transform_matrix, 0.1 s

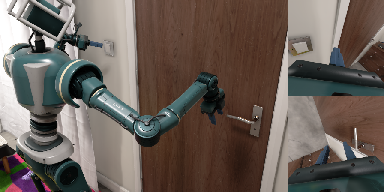R 442 -580 1075, 44 -2 -90, 90 0 44, 45. L 489 185 1252, 77 -57 -29, -61 -79 -5, 0. Camera -547 -1076 1666, 67 61 -41, 66 -75 -3
right matrix: 0.011 0.896 0.444 0.442 1.000 -0.005 -0.016 -0.580 -0.012 0.444 -0.896 1.075; gripper: 0.045
left matrix: 0.196 -0.611 0.767 0.489 -0.216 -0.790 -0.574 0.185 0.957 -0.053 -0.286 1.252; gripper: 0.000

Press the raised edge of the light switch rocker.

right matrix: 0.011 0.896 0.443 0.442 1.000 -0.005 -0.016 -0.580 -0.012 0.444 -0.896 1.075
left matrix: 0.279 -0.486 0.828 0.509 -0.191 -0.873 -0.448 0.205 0.941 -0.033 -0.337 1.244; gripper: 0.001
